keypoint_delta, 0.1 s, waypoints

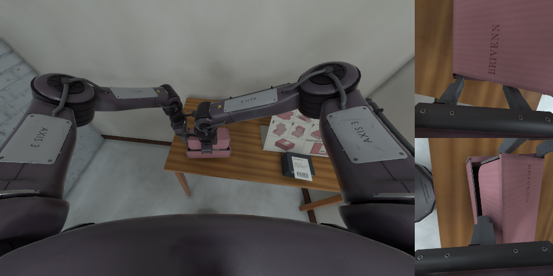R -3 593 362, 0 97 26, -2 -26 97, 0. L -118 622 454, 17 99 1, 2 0 -100, 70. Base. Head 0 55. Camera 710, 0 82 57, 100 0 0

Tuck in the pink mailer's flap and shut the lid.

R500525495499501496499499504 L501512497495500499498500499 B500499500 E499500
